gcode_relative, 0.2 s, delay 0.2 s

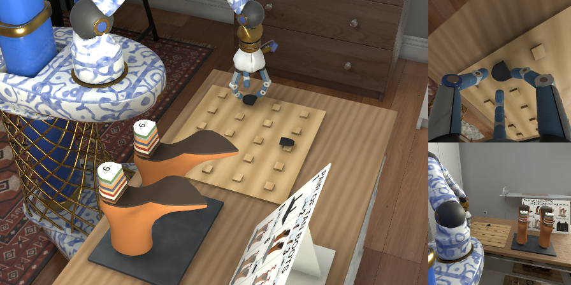R 466 161 52, 0 1 -100, 46 -89 -1, 47, tips 0 -31 146, 27 16 147, -27 16 146. Base. Camera 882 -1193 1100, -27 70 -66, 94 35 -2

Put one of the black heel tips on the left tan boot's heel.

G91 G1 X0.0 Y0.4 Z-4.9 A0.0 B0.0 C0.0 S47.3
